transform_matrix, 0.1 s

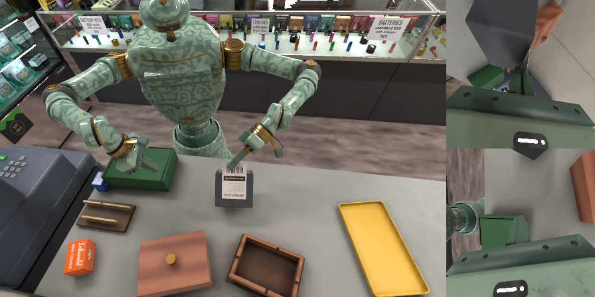R 597 -68 1001, -4 41 -91, 100 3 -3, 0. L 615 177 998, 46 -76 -47, 65 -7 75, 3. Base. Camera 1032 159 1601, -63 0 -78, 7 100 -6
right matrix: -0.016 0.999 -0.044 0.597 0.910 0.033 0.414 -0.068 0.415 -0.033 -0.909 1.001; gripper: 0.000
left matrix: 0.605 0.653 0.455 0.615 0.649 -0.074 -0.757 0.177 -0.461 0.754 -0.468 0.998; gripper: 0.003
base: 0.000 0.000 0.000

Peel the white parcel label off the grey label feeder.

right matrix: -0.017 0.999 -0.042 0.596 0.910 0.033 0.414 -0.068 0.415 -0.031 -0.909 1.002
left matrix: 0.641 0.614 0.459 0.628 0.632 -0.083 -0.771 0.209 -0.435 0.785 -0.442 1.003; gripper: 0.000
